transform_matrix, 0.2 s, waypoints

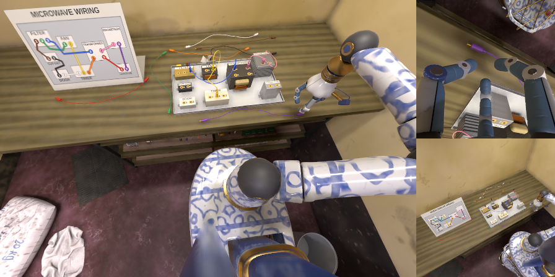R 340 -283 919, 0 4 -100, 3 100 4, 30, tips 0 -23 146, 20 12 147, -20 11 146. Base. Head -7 66. Camera -1 143 1455, 41 -5 -91, -12 -99 0
matrix: -1.000 0.026 0.002 0.340 0.026 0.999 0.043 -0.283 -0.001 0.043 -0.999 0.919; gripper: 0.030; thumb: 0.000 -0.023 0.146; index: 0.020 0.012 0.147; middle: -0.020 0.011 0.146
base: 0.000 0.000 0.000
head: -0.120 1.150

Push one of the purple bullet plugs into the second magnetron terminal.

matrix: -0.999 -0.034 -0.001 0.334 -0.034 0.999 0.043 -0.289 -0.001 0.043 -0.999 0.903; thumb: 0.000 -0.023 0.147; index: 0.020 0.011 0.147
base: 0.000 0.001 0.000
